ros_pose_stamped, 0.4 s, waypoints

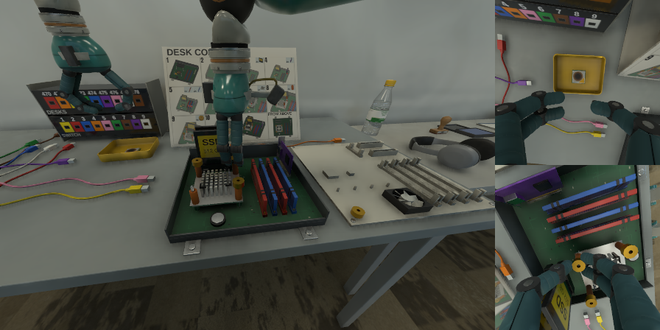R 486 -29 71, 1 0 -100, -97 25 -1, 11, tips 0 -15 146, 12 13 148, -12 13 147. L 647 263 126, 9 1 -100, 6 -100 -1, 33, tips 0 26 130, 12 -24 131, -12 -25 131. Base. Head -8 33. Camera 195 -13 236, 83 -12 -54, -14 -99 0
right_pose: {position: {x: 0.4858, y: -0.0288, z: 0.0712}, orientation: {x: -0.611, y: 0.791, z: -0.004, w: 0.002}}
right_gripper: {position: 0.0110}
right_thumb: {thumb_x: 0.0000, thumb_y: -0.0153, thumb_z: 0.1460}
right_index: {index_x: 0.0115, index_y: 0.0128, index_z: 0.1475}
right_middle: {middle_x: -0.0115, middle_y: 0.0129, middle_z: 0.1474}
left_pose: {position: {x: 0.6471, y: 0.2633, z: 0.1256}, orientation: {x: -0.999, y: -0.031, z: -0.045, w: 0.005}}
left_gripper: {position: 0.0334}
left_thumb: {thumb_x: 0.0000, thumb_y: 0.0260, thumb_z: 0.1301}
left_index: {index_x: 0.0115, index_y: -0.0245, index_z: 0.1307}
left_middle: {middle_x: -0.0115, middle_y: -0.0246, middle_z: 0.1309}
base: {forward: 0.0000, left: 0.0000, turn_left: 0.000}
head: {pan: -0.141, tilt: 0.575}

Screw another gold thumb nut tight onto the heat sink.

right_pose: {position: {x: 0.4851, y: -0.0307, z: 0.0703}, orientation: {x: -0.224, y: 0.974, z: -0.002, w: 0.003}}
right_gripper: {position: 0.0000}
right_thumb: {thumb_x: 0.0000, thumb_y: -0.0019, thumb_z: 0.1403}
right_index: {index_x: 0.0115, index_y: 0.0028, index_z: 0.1427}
right_middle: {middle_x: -0.0115, middle_y: 0.0041, middle_z: 0.1433}
left_pose: {position: {x: 0.6474, y: 0.2634, z: 0.1255}, orientation: {x: -0.999, y: -0.032, z: -0.044, w: 0.006}}
left_gripper: {position: 0.0333}
left_thumb: {thumb_x: 0.0000, thumb_y: 0.0263, thumb_z: 0.1301}
left_index: {index_x: 0.0115, index_y: -0.0241, index_z: 0.1308}
left_middle: {middle_x: -0.0115, middle_y: -0.0241, middle_z: 0.1308}
base: {forward: 0.0000, left: -0.0002, turn_left: 0.000}
